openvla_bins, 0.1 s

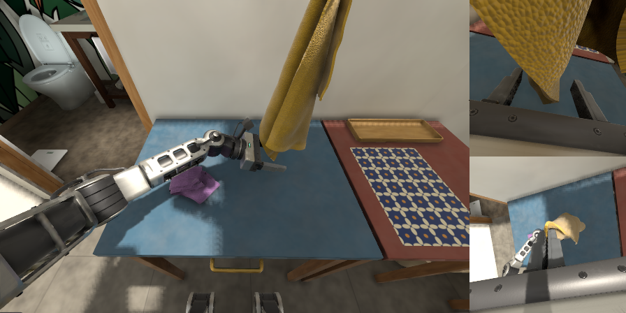R 152 -305 186, -24 23 94, 97 12 22, 4. L 138 3 550, 96 19 21, -1 77 -64, 75. Base. Head 0 50. Camera 623, 0 -64 -77

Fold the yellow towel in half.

128 128 128 128 128 128 1 128 128 128 128 128 128 173 128 128 128 128 128
